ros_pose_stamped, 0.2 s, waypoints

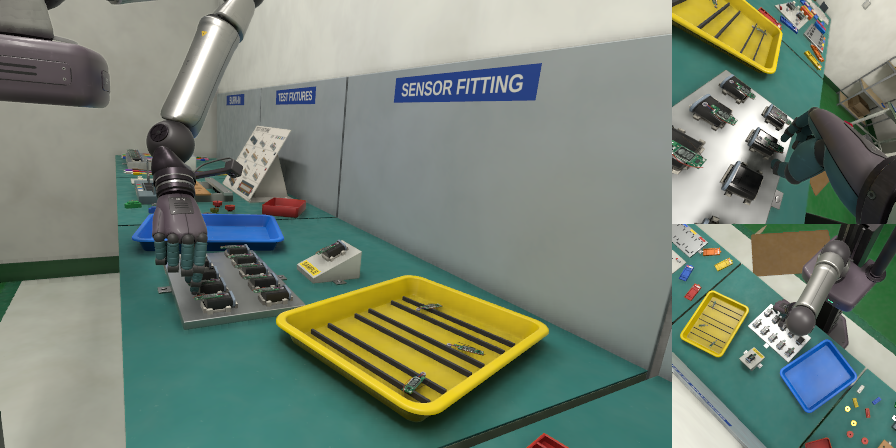R 263 -118 838, 0 0 -100, 0 -100 0, 18, tips 15 24 124, 15 70 125, 6 43 74, -10 40 65, -21 39 59. Base. Camera 161 -777 1096, 46 86 -23, 89 -46 7
pose: {position: {x: 0.2628, y: -0.1184, z: 0.8376}, orientation: {x: 1.000, y: 0.000, z: 0.000, w: 0.001}}
gripper: {position: 0.0179}
thumb: {thumb_x: 0.0150, thumb_y: 0.0237, thumb_z: 0.1240}
index: {index_x: 0.0153, index_y: 0.0701, index_z: 0.1251}
middle: {middle_x: 0.0064, middle_y: 0.0432, middle_z: 0.0738}
ring: {ring_x: -0.0096, ring_y: 0.0396, ring_z: 0.0653}
little: {little_x: -0.0214, little_y: 0.0390, little_z: 0.0594}
base: {forward: 0.0000, left: 0.0000, turn_left: 0.000}

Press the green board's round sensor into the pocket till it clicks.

pose: {position: {x: 0.2638, y: -0.1192, z: 0.8583}, orientation: {x: 1.000, y: -0.014, z: 0.003, w: 0.005}}
gripper: {position: 0.0176}
thumb: {thumb_x: 0.0152, thumb_y: 0.0241, thumb_z: 0.1240}
middle: {middle_x: 0.0064, middle_y: 0.0436, middle_z: 0.0741}
ring: {ring_x: -0.0097, ring_y: 0.0398, ring_z: 0.0657}
little: {little_x: -0.0208, little_y: 0.0387, little_z: 0.0590}
base: {forward: -0.0001, left: 0.0001, turn_left: 0.000}
